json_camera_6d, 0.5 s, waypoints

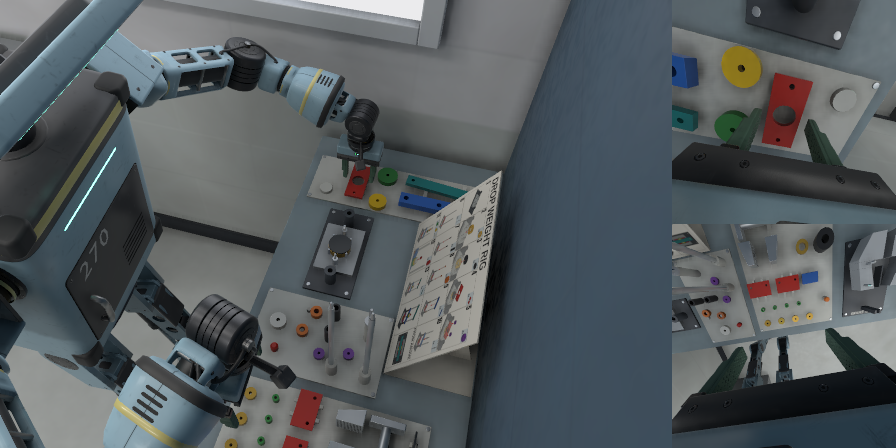R -147 256 886, -1 58 81, -22 79 -57, 110. L 62 -133 1499, -1 58 81, -96 -22 15, 61. Base. Camera 1182, 1 -58 -81
{"right": {"position": [-0.147, 0.256, 0.886], "rotation": [0.976, 0.181, -0.122, -0.218, 0.793, -0.568], "gripper": 0.110}, "left": {"position": [0.062, -0.133, 1.499], "rotation": [-0.268, 0.784, -0.560, -0.963, -0.222, 0.151], "gripper": 0.061}, "base": [0.000, 0.000, 0.000]}

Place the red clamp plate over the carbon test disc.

{"right": {"position": [-0.147, 0.256, 0.886], "rotation": [0.976, 0.181, -0.122, -0.218, 0.794, -0.568], "gripper": 0.110}, "left": {"position": [0.061, -0.121, 1.515], "rotation": [-0.268, 0.785, -0.559, -0.963, -0.222, 0.150], "gripper": 0.061}, "base": [0.000, 0.000, 0.000]}
